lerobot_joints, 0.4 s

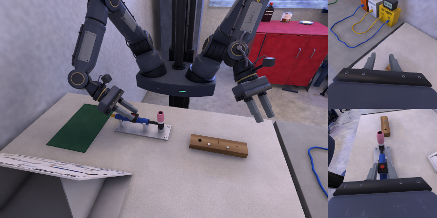R joints -13 45 -31 92 59 71 46, 505 -89 81, -1 81 -59, 100 1 -1, 28. L joints 8 14 6 122 -105 44 -65, 494 363 150, 61 50 -62, 64 -77 0, 40. Torso joints 503. Base. Camera 944 154 519, -73 -19 -65, -24 97 -2
{"right_j1.pos": -13.3, "right_j2.pos": 44.9, "right_j3.pos": -30.6, "right_j4.pos": 92.4, "right_j5.pos": 59.0, "right_j6.pos": 71.4, "right_j7.pos": 46.1, "right_grip.pos": 26, "left_j1.pos": 8.0, "left_j2.pos": 13.6, "left_j3.pos": 6.0, "left_j4.pos": 122.1, "left_j5.pos": -104.9, "left_j6.pos": 43.9, "left_j7.pos": -64.9, "left_grip.pos": 36, "t1.pos": 502.7, "forward.pos": 0.0, "left.pos": 0.0, "turn_left.pos": 0.0}

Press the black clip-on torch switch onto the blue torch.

{"right_j1.pos": -12.8, "right_j2.pos": 45.1, "right_j3.pos": -30.4, "right_j4.pos": 92.6, "right_j5.pos": 59.3, "right_j6.pos": 71.3, "right_j7.pos": 45.4, "right_grip.pos": 0, "left_j1.pos": 8.0, "left_j2.pos": 13.6, "left_j3.pos": 6.0, "left_j4.pos": 122.1, "left_j5.pos": -105.1, "left_j6.pos": 44.0, "left_j7.pos": -64.8, "left_grip.pos": 36, "t1.pos": 503.0, "forward.pos": 0.0, "left.pos": 0.0, "turn_left.pos": 0.0}
